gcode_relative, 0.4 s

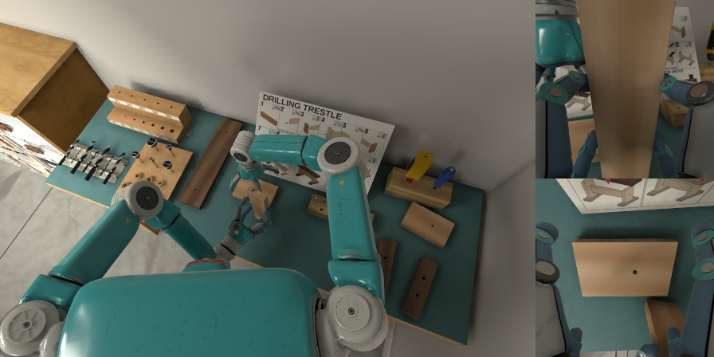R 484 -77 82, -1 -1 -100, -95 -31 1, 126, tips 0 -82 118, 82 0 118, 0 82 118, -82 0 118. L 369 -96 121, 78 -62 0, -44 -56 70, 79, tips 0 47 123, 45 0 122, 0 -45 123, -48 0 123. Base. Camera 28 -166 1025, 44 4 -90, -4 -100 -7

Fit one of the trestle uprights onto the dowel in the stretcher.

T1 G91 G1 X0.0 Y0.5 Z-6.7 A0.0 B0.1 C0.3 S126.1
T2 G91 G1 X0.0 Y0.0 Z0.0 A0.0 B0.0 C0.0 S64.0
T2 M100 (index) 0.0 -1.0 0.0
